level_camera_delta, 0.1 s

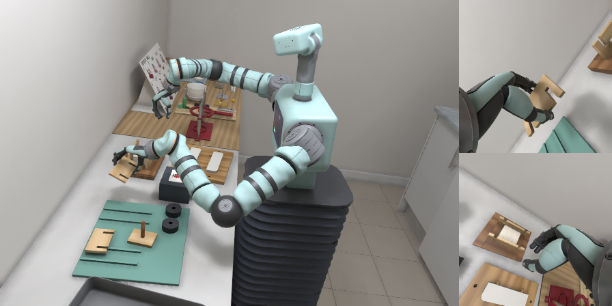R -176 628 1363, 24 97 -10, -89 26 38, 24, tips 13 21 104, 18 57 106, 4 58 105. L -256 711 1101, -38 92 -1, 90 37 -25, 58, tips 17 -9 105, 19 -84 106, 3 -75 106. Base. Camera 1710, 6 48 87, 99 -13 0

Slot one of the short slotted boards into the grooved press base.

R482491504495506495501t500499500i500500500m500500500 L509492549503511514485t498485499i500498500m501513498 B500500500
